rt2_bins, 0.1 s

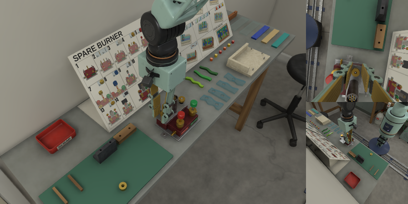R 776 -155 83, -1 -1 -100, 100 0 -1, 29. Camera 408 293 753, 46 -51 -73, -74 -67 0

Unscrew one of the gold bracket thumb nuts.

0 127 128 129 128 128 128 212
